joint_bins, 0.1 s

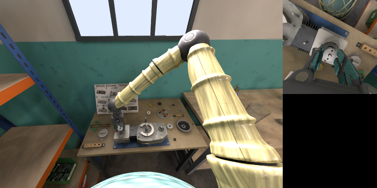R joints 119 5 51 116 -73 -47 85, 552 122 945, 0 1 -100, -14 99 1, 37. Torso joints 714. Camera 137 -7 1575, 79 -6 -61, -7 -100 0

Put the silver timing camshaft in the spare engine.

128 127 127 128 127 129 128 0 128
